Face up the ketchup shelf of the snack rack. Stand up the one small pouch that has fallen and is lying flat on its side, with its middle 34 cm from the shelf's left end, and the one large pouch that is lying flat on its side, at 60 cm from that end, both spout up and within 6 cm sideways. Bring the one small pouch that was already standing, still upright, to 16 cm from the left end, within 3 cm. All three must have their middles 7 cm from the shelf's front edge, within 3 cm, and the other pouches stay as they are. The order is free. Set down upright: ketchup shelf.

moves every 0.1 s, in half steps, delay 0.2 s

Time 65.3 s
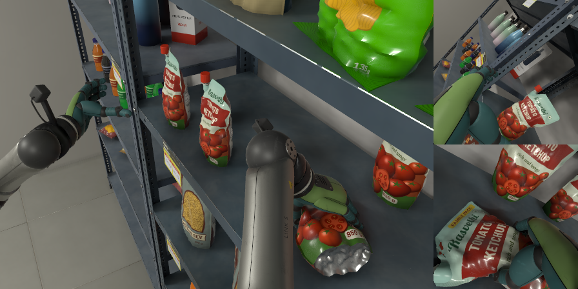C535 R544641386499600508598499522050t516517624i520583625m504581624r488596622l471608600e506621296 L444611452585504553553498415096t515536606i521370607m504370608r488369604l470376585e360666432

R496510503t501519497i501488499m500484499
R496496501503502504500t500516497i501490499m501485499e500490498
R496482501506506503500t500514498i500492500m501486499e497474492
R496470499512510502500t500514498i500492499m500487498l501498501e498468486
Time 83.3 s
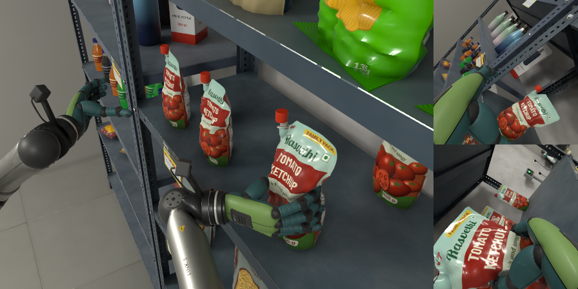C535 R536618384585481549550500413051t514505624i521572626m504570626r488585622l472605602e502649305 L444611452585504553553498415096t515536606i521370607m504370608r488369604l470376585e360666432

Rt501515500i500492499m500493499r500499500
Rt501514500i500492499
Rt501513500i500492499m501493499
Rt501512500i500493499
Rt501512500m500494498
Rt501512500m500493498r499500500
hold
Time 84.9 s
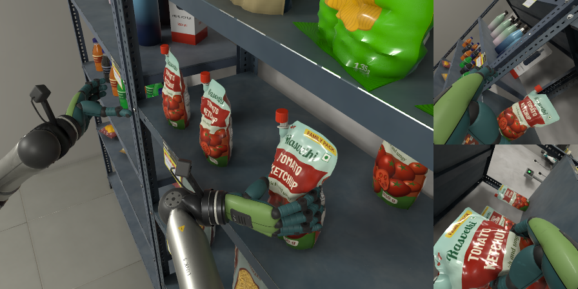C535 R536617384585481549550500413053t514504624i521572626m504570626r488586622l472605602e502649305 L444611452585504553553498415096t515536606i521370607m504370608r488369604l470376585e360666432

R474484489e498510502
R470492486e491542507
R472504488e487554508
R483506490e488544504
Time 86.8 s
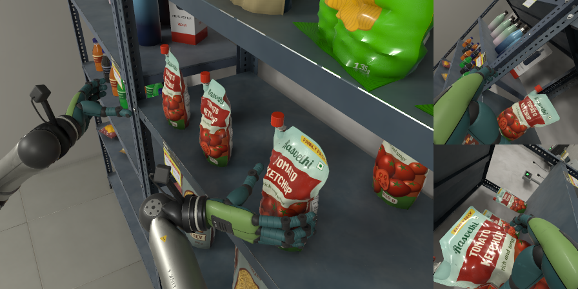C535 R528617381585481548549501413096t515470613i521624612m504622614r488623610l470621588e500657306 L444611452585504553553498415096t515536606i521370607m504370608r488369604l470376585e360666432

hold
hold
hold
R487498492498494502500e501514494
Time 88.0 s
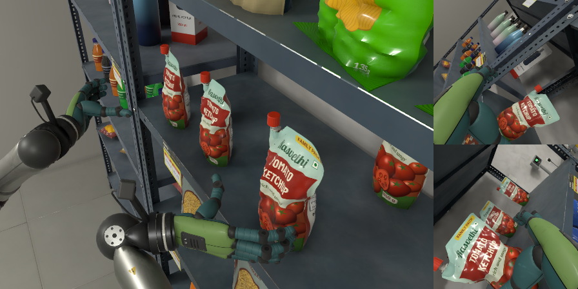C535 R514615372573492568568500426096t515464606i521630607m504630608r488631604l469625583e501667301 L444611452585504553553498415096t515536606i521370607m504370608r488369604l470376585e360666432

R486482445498492502500e486532498
R495484450e488524500
R498488456e490518499
R499490464e492512501
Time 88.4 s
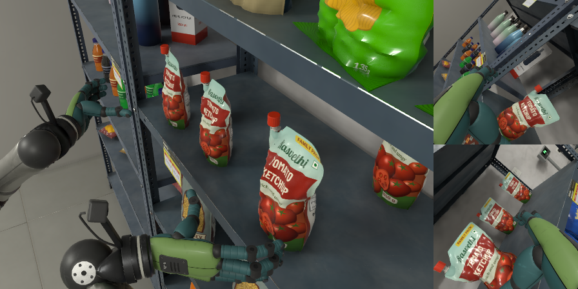C535 R507611360565498576576500435096t515464606i521630607m504630608r488631604l469625583e498676300 L444611452585504553553498415096t515536606i521370607m504370608r488369604l470376585e360666432

R498492474e494508501
R500494486
hold
hold
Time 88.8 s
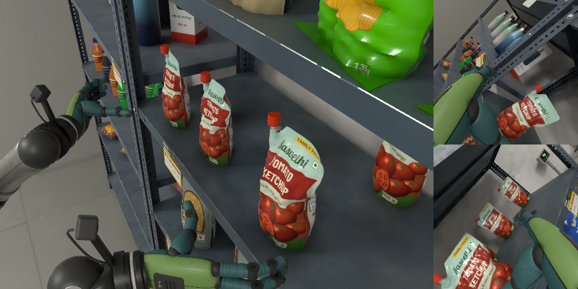C535 R507609352565498576576500435096t515464606i521630607m504630608r488631604l469625583e496679300 L444611452585504553553498415096t515536606i521370607m504370608r488369604l470376585e360666432

hold
hold
hold
hold
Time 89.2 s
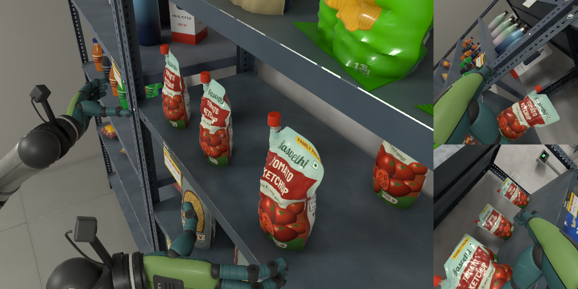C535 R507609351565498576576500435096t515464606i521630607m504630608r488631604l469625583e496679300 L444611452585504553553498415096t515536606i521370607m504370608r488369604l470376585e360666432

hold
hold
hold
hold
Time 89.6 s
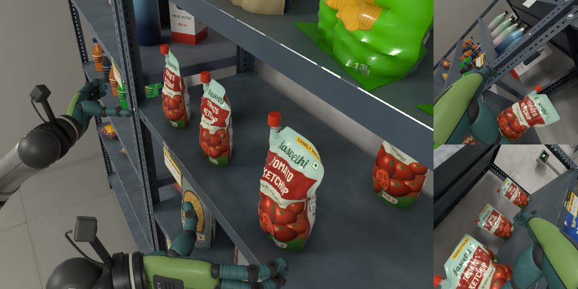C535 R507609351565498576576500435096t515464606i521630607m504630608r488631604l469625583e496679300 L444611452585504553553498415096t515536606i521370607m504370608r488369604l470376585e360666432

hold
hold
hold
hold
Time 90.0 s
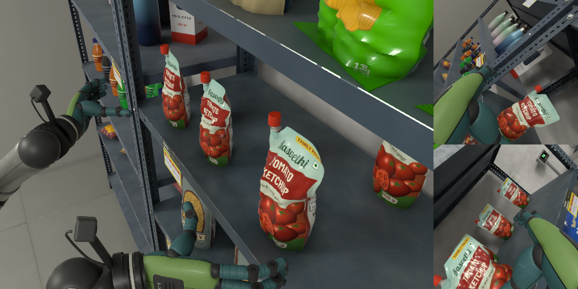C535 R507609351565498576576500435096t515464606i521630607m504630608r488631604l469625583e496679300 L444611452585504553553498415096t515536606i521370607m504370608r488369604l470376585e360666432

hold
hold
hold
hold
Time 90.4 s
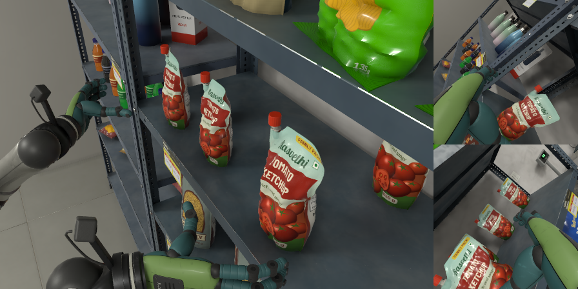C535 R507609351565498576576500435096t515464606i521630607m504630608r488631604l469625583e496679300 L444611452585504553553498415096t515536606i521370607m504370608r488369604l470376585e360666432

done
